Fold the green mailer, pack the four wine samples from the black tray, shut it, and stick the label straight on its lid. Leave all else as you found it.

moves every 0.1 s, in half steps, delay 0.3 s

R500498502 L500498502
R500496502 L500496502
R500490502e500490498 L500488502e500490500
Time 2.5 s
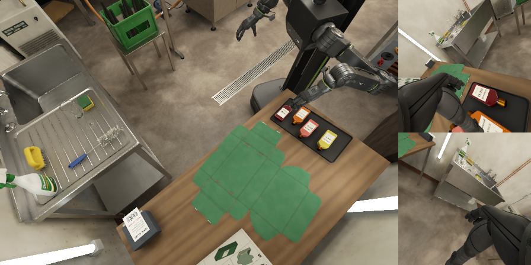C564 R552691487500600500403500476081t513490603i518589604m503590605r489590602l476588586e578627567 L609708382500600500597500525081t513510603i518411604m503410605r489410602l476412586e697697398

R503480503e500480498 L503478503e500480500
R503466503e500466498 L503466503e500466502
R503454503e500454498 L503454503e500454502
R501442504e500446500 L501442504e500446500
R500432502e502442500 L500432502e497440497
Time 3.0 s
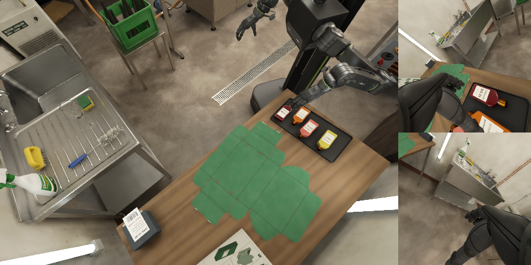C564 R552688487500600500403500476081t513490603i518589604m503590605r489590602l476588586e578624567 L609705382500600500597500525081t513510603i518411604m503410605r489410602l476412586e697695398

R500432502e502442501 L500430502e495440497
R502436501e502444500 L500434502e497442497
R503440503e500444500 L502440501e498444499
R503442503e500444500 L502442501e500444500
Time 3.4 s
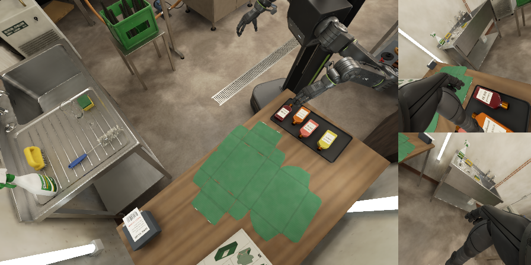C564 R552679487500600500403500476081t513490603i518589604m503590605r489590602l476588586e578616567 L609696382500600500597500524081t513510603i518411604m503410605r489410602l476412586e697686397

R501444504e500444498 L503442503e500444500
R501442504e500444498 L501442504e500444500
R500444502e500444498 L501442504e500444500
R502444501e500444498 L500444502e500444500
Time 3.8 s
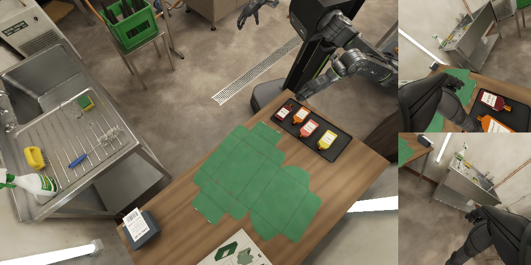C564 R552670487500600500403500476081t513490603i518589604m503590605r489590602l476588586e578607567 L609686382500600500597500524081t513510603i518411604m503410605r489410602l476412586e697678397

R502442501e500444498 L502442501e500444500
R503442503e500444498 L502442501e500444500
R501442504e500444498 L503442503e500444500
R501442504e500444500 L501440504e500444500
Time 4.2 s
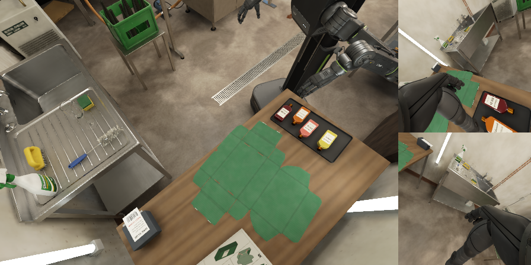C564 R552662487500600500403500476081t513490603i518589604m503590605r489590602l476588586e578599567 L609679382500600500597500524081t513510603i518411604m503410605r489410602l476412586e697669397

R501444504e500444498 L501442504e500444500
R503442503e500444498 L500442502e500444500
R502444501e500444498 L502444501e500446500
R502444501e500444498 L502444501e500446500
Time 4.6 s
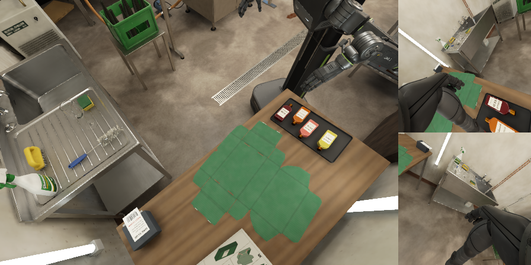C564 R552653487500600500403500476081t513490603i518589604m503590605r489590602l476588586e578590567 L609670382500600500597500525081t513510603i518411604m503410605r489410602l476412586e697660397

R500444502e500444498 L503444503e500446500
R501442504e500444498 L501442504e500444500
R501442504e500444498 L501442504e500444500
R503444503e500444498 L501442504e500444500
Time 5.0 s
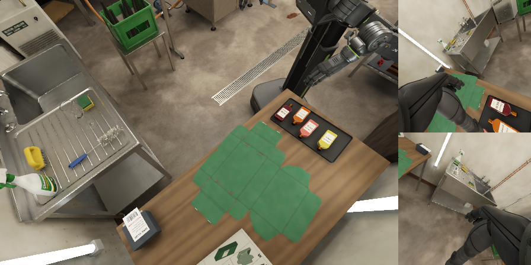C564 R552644487500600500403500476081t513490603i518589604m503590605r489590602l476588586e578581567 L609660382500600500597500525081t513510603i518411604m503410605r489410602l476412586e697652397

R503444503e500444498 L501442504e500444500
R503446503e500444498 L503444503e500444500
R501448504e498446499 L502448501e502446501
R501456504e497446495 L502456501e505448505
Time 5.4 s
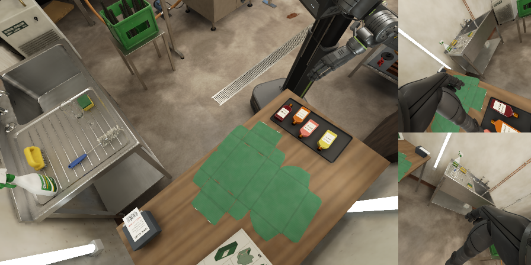C564 R552636487500600500403500476081t513490603i518589604m503590605r489590602l476588586e578572567 L609653382500600500597500525081t513510603i518411604m503410605r489410602l476412586e697643397

R501468504e497460495 L501468504e505460503
L501480504
hold
hold
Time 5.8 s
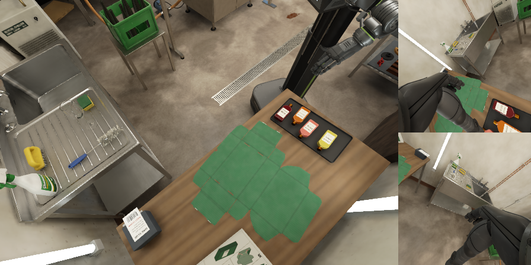C564 R552628487500600500403500476081t513490603i518589604m503590605r489590602l476588586e578564567 L609645382500600500597500525081t513510603i518411604m503410605r489410602l476412586e697635398

R502496501
hold
hold
hold
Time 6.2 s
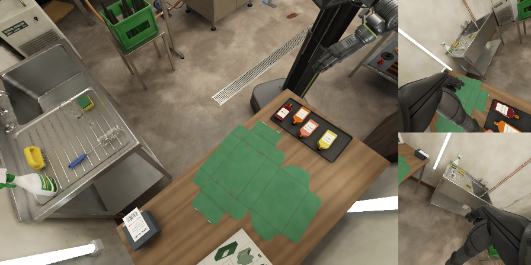C564 R552627487500600500403500476081t513490603i518589604m503590605r489590602l476588586e578563567 L609644382500600500597500525081t513510603i518411604m503410605r489410602l476412586e697634398

hold
B503499502
B509497506
B517495510
B525493515
B532491519
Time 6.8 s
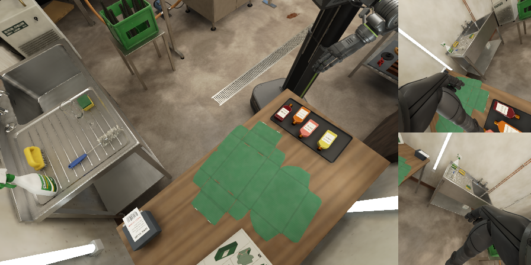C564 R551627486500600500403500475081t513490603i518589604m503590605r489590602l476588586e576563566 L609643381500600500597500526081t513510603i518411604m503410605r489410602l476412586e696633398

B539489524
B545487527
B551486530
B555485533
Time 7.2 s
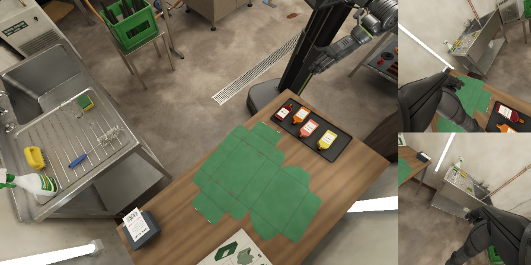C564 R538627480500600500405500469081t513490603i518589604m503590605r489590602l476588586e561563563 L602643379500600500595500531081t513510603i518411604m503410605r489410602l476412586e690633400

B559484536
B561484537
B564483538
B565483539
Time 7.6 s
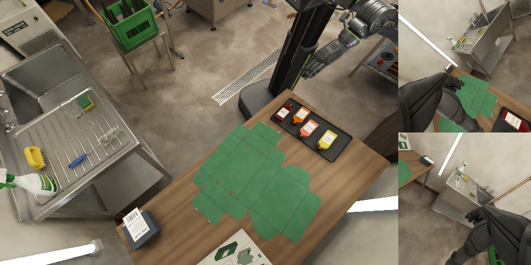C564 R521627471500600500408500461081t513490603i518589604m503590605r489590602l476588586e534563553 L593643375500600500592500539081t513510603i518411604m503410605r489410602l476412586e677633404

B566483540
B565483539
B563483538
B560483537
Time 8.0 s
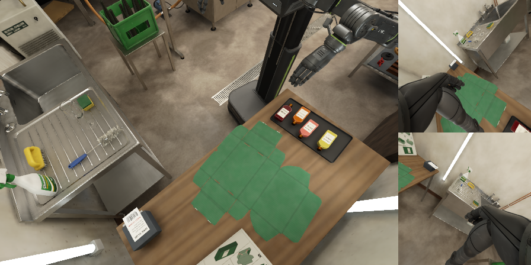C564 R499627455500600500413500451081t513490603i518589604m503590605r489590602l476588586e503563539 L581644368500600500587500549081t513510603i518411604m503410605r489410602l476412586e662633406

B557485535
B553486532
B547487528
B541488525
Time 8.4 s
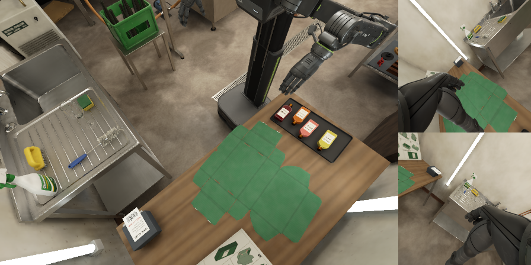C564 R478627436500600500419500441081t513490603i518589604m503590605r489590602l476588586e475563522 L570644360500600500581500559081t513510603i518411604m503410605r489410602l476412586e648634408

B535490521
B529492518
B522494513
B514496509
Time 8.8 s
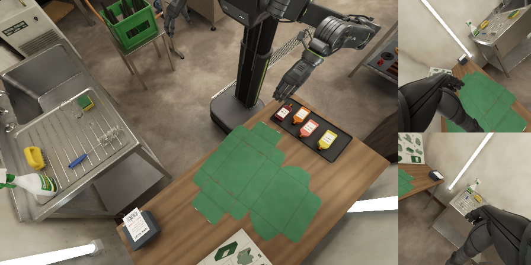C564 R467627424500600500423500436081t513490603i518589604m503590605r489590602l476588586e457563509 L564644355500600500577500564081t513510603i518411604m503410605r489410602l476412586e637634407

hold
B502498504
B503496508
B507492516
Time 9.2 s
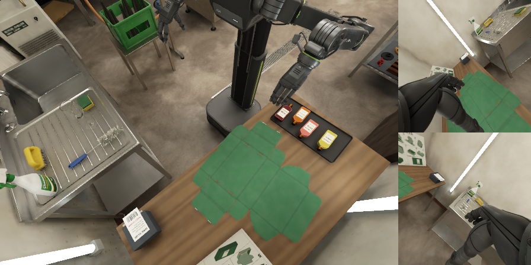C564 R463627420500600500425500434081t513490603i518589604m503590605r489590602l476588586e451563503 L562644353500600501575500566081t513510603i518411604m503410605r489410602l476412586e634634407

B510489523
B513486531
B515483537
B518480544
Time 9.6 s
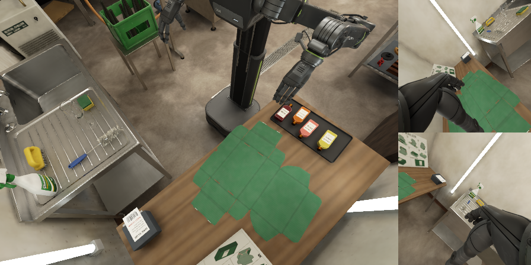C564 R464627418500600500427500431081t513490603i518589604m503590605r489590602l476588586e447563500 L565644355500600500572500569081t513510603i518411604m503410605r489410602l476412586e633633411

B521478550
B524475556
B526473562
B528470567
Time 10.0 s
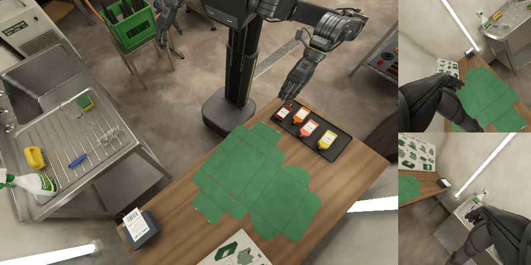C564 R463627408500600500438500422081t513490603i518589604m503590605r489590602l476588586e436563489 L572643359500600500562500578081t513510603i518411604m503410605r489410602l476412586e632633423

B530469571
B532467575
B533466579
B535464583
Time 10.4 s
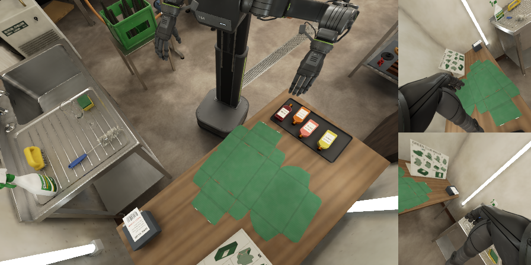C564 R463627395500600500454500411081t513490603i518589604m503590605r489590602l476588586e422563471 L580643369500600500546500589081t513510603i518411604m503410605r489410602l476412586e628634442

B537463585
B538463587
B538462588
B538462589
